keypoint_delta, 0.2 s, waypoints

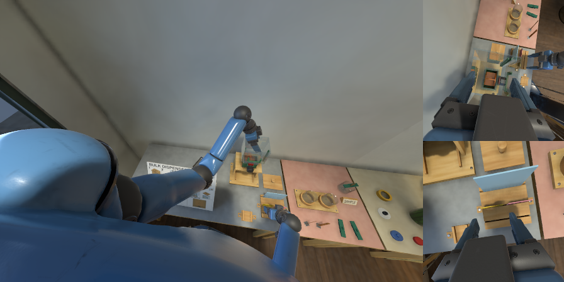R 357 902 182, 6 91 42, 99 0 -13, 69. L 244 605 445, 50 86 -7, -14 0 -99, 80. Base. Camera 1003, 0 79 61, 100 0 0

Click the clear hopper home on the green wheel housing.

R500500501 L500511500499500495501501505 B500500500
